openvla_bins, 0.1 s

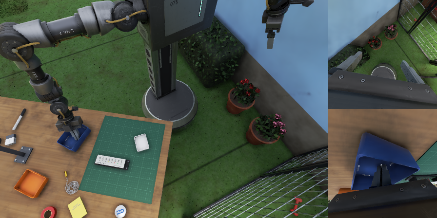R -469 153 909, 12 82 56, 98 -19 7, 2. L 463 -316 707, 44 34 83, -37 91 -18, 110. Base. Camera 883, -3 -45 -89

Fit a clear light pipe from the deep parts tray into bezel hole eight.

128 127 126 128 128 128 10 128 128 128 128 128 128 255 128 128 128
